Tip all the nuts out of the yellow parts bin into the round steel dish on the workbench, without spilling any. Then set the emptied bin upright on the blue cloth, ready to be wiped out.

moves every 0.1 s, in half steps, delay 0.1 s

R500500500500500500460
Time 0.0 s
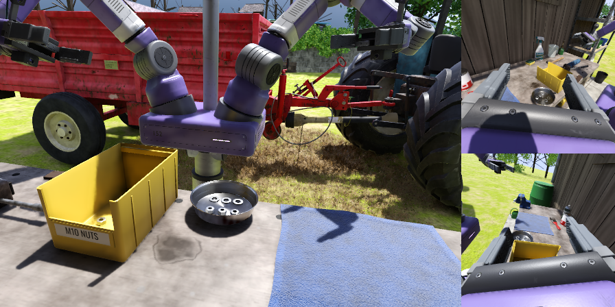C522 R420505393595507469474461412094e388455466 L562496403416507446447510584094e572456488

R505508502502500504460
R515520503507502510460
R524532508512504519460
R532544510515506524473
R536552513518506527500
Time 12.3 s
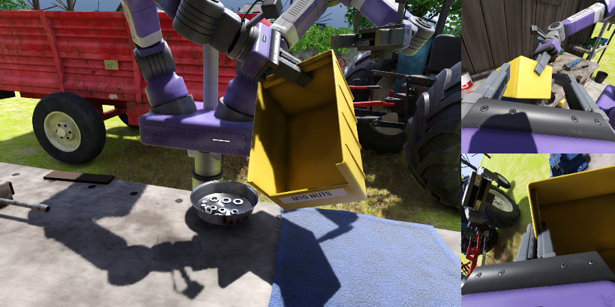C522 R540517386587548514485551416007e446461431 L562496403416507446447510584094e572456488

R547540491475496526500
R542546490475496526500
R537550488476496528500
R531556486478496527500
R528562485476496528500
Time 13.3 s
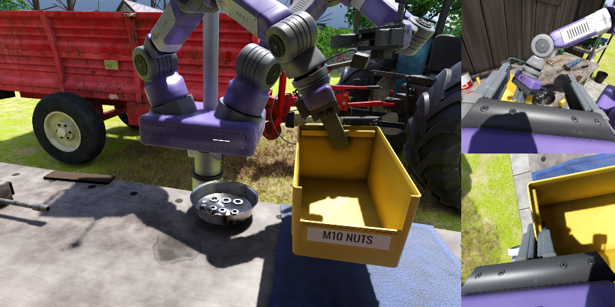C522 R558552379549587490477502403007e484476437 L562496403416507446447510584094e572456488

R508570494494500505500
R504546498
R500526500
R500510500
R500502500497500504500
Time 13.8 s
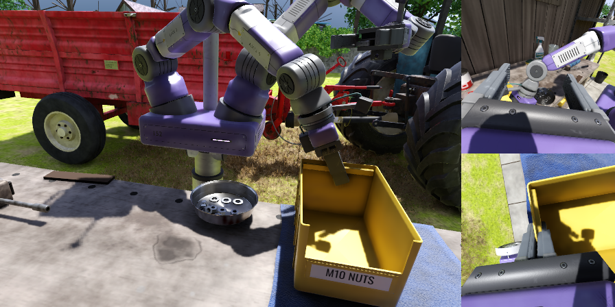C522 R560566377545588487477498403007e487483435 L562496403416507446447510584094e572456488

hold
hold
R500500500498500501540
R500500500498500501540
R500500500498500501540
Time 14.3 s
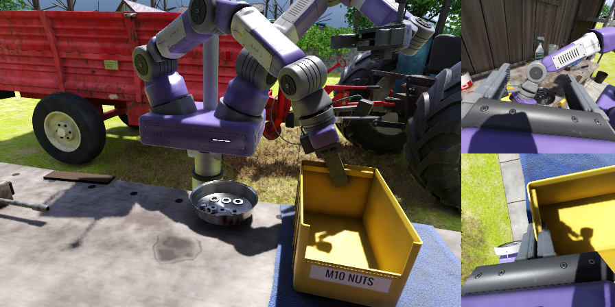C522 R560567377544589487477497403015e488484435 L562496403416507446447510584094e572456488

R498500501500500500535
hold
hold
R498498501
R490480503
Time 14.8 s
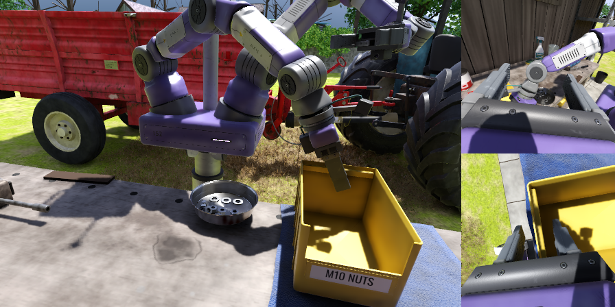C522 R559566378544589487477497403050e487483436 L562496403416507446447510584094e572456488

R479456507
R467432510
R459416512
R455410514
R455414514
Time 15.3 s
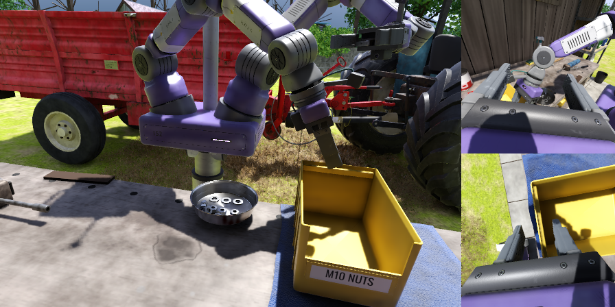C522 R552550380544589487477497403050e479467441 L562496403416507446447510584094e572456488

R463428512
R474448507
R486474503
R496492500
hold
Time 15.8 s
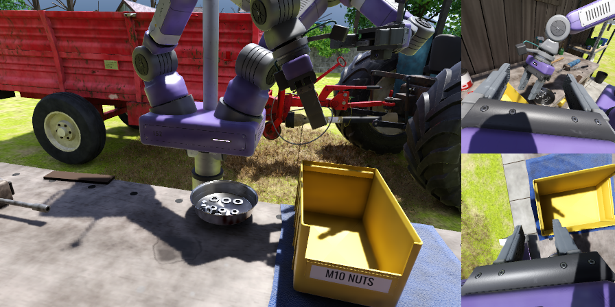C522 R544536382544589487477497403050e473459445 L562496403416507446447510584094e572456488

hold
hold
hold
hold
hold
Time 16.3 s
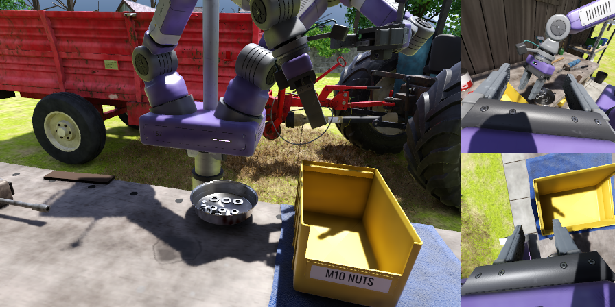C522 R544536382544589487477497403050e473459445 L562496403416507446447510584094e572456488

hold
hold
hold
hold
hold
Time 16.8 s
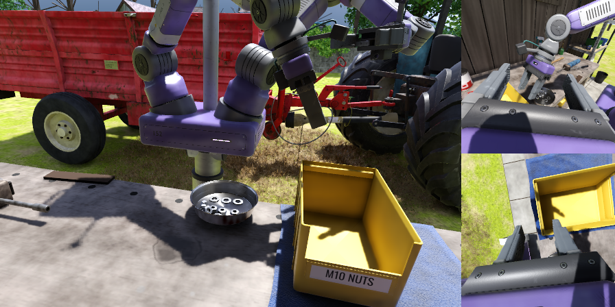C522 R544536382544589487477497403050e473459445 L562496403416507446447510584094e572456488

done
